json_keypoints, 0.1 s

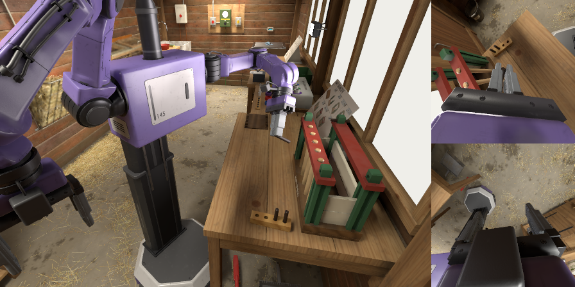R 366 -459 328, 0 0 -100, 0 -100 0, 94. L 427 187 255, 25 -57 -78, -84 28 -47, 11. Base. Camera 710 -461 638, -55 64 -53, 76 65 -2
{"right": {"points": [366.0, -459.3, 448.1, 366.1, -402.3, 328.1, 366.1, -516.3, 328.0]}, "left": {"points": [397.0, 255.5, 348.7, 414.5, 191.3, 247.6, 440.1, 182.8, 262.1]}, "base": [0.0, 0.0, 0.000]}

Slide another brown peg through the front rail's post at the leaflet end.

{"right": {"points": [366.1, -459.4, 448.0, 366.2, -402.5, 328.0, 366.3, -516.5, 328.0]}, "left": {"points": [387.1, 291.0, 379.6, 406.2, 256.7, 265.7, 420.8, 245.3, 273.4]}}
